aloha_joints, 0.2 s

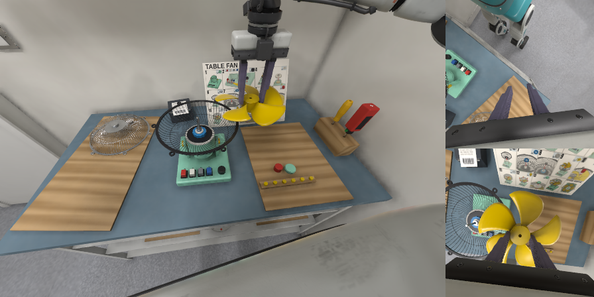R joints 118 35 -107 80 -68 94 51, 520 -217 284, 0 -1 -100, -15 -99 1, 53. L joints 142 75 -108 125 120 -108 93, 300 319 313, 0 0 -100, -64 77 0, 40. Torso joints 389. Base. Head -15 50. Camera 144 -21 534, 62 -17 -76, -27 -96 0
[2.478, 1.304, -1.891, 2.186, 2.092, -1.884, 1.623, 0.31, 2.060, 0.608, -1.862, 1.396, -1.190, 1.644, 0.889, 0.42, 0.389, 0.000, 0.000, 0.000, -0.270, 0.869]

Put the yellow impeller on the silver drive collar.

[2.479, 1.306, -1.891, 2.187, 2.092, -1.884, 1.623, 0.31, 2.067, 0.497, -1.821, 1.402, -1.150, 1.643, 1.009, 0.32, 0.389, 0.000, 0.000, 0.000, -0.268, 0.868]
